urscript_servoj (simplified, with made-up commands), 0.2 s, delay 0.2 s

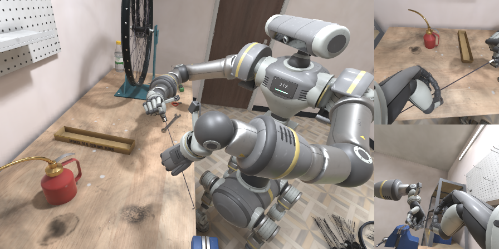R joints 49 65 -44 107 15 24 82, 604 -170 1096, 33 88 -34, 53 12 84, 0, tips 14 30 90, 16 44 92, 6 37 57, -8 34 52, -18 33 47. L joints 95 15 -69 67 94 -80 39, 644 -54 1046, -59 -32 -74, -79 42 45, 0, tips 15 -33 90, 17 -43 92, 5 -37 57, -8 -34 51, -18 -34 47. Torso joints 223. Camera 938 215 1413, -64 -55 -54, -71 69 13
right: servoj([0.8566, 1.1360, -0.7695, 1.8750, 0.2615, 0.4151, 1.4315])
right: rq_move(255)
right: set_thumb([0.014, 0.030, 0.090])
right: set_index([0.016, 0.044, 0.092])
right: set_middle([0.006, 0.037, 0.057])
right: set_ring([-0.008, 0.034, 0.052])
right: set_little([-0.018, 0.033, 0.047])
left: servoj([1.6545, 0.2703, -1.2105, 1.1625, 1.6437, -1.3882, 0.6724])
left: rq_move(255)
left: set_thumb([0.015, -0.033, 0.090])
left: set_index([0.017, -0.043, 0.092])
left: set_middle([0.005, -0.037, 0.057])
left: set_ring([-0.008, -0.034, 0.051])
left: set_little([-0.018, -0.034, 0.047])
set_torso([0.223])

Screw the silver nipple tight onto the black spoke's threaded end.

right: servoj([0.7404, 1.1730, -0.6266, 2.0808, 0.5603, -0.0824, 1.6029])
right: set_thumb([0.015, 0.034, 0.089])
right: set_index([0.016, 0.042, 0.090])
left: servoj([1.6546, 0.2694, -1.2109, 1.1610, 1.6431, -1.3879, 0.6720])
left: set_thumb([0.015, -0.036, 0.089])
left: set_index([0.016, -0.041, 0.090])
left: set_ring([-0.008, -0.035, 0.051])
